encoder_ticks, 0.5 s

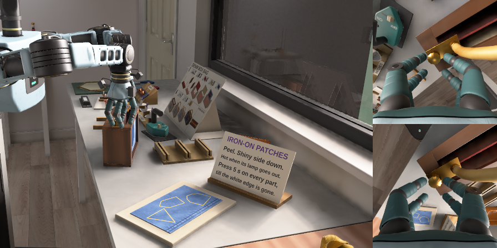R joints 110 40 -104 111 -76 83 -170, 425 -118 165, 0 0 -100, 52 86 0, 29, tips 19 -22 131, 19 23 131, -19 24 131, -19 -22 131. L joints 97 43 -89 117 -83 93 -47, 398 116 165, 0 0 -100, -53 -85 0, 30, tips 19 23 131, 19 -23 131, -19 -23 131, -19 23 131. Torso joints 655. Base. Camera 598 -1445 603, 3 95 -32, 100 -2 3
3299,2500,861,3314,1181,2997,113,29,19,-22,131,19,23,131,-19,24,131,-19,-22,131,3150,2534,1032,3384,1102,3101,1515,30,19,23,131,19,-23,131,-19,-23,131,-19,23,131,655,0,0,2048

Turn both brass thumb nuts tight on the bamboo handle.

3298,2500,862,3313,1181,2998,108,27,19,-21,131,19,22,131,-19,22,131,-19,-21,131,3151,2535,1033,3385,1103,3102,1524,27,19,22,131,19,-22,131,-19,-22,131,-19,21,131,655,0,0,2048
